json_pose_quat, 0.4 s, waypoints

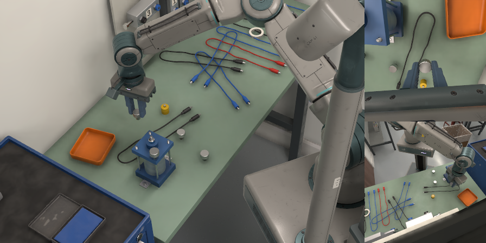R 472 406 119, -1 -1 -100, 70 71 -1, 23. Base. Camera -678 629 1336, 65 -20 -74, -34 -94 -5
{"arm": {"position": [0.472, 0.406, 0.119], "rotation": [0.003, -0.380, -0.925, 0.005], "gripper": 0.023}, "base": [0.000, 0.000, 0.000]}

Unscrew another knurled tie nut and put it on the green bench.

{"arm": {"position": [0.496, 0.407, 0.055], "rotation": [0.001, -0.707, -0.707, 0.005], "gripper": 0.000}}
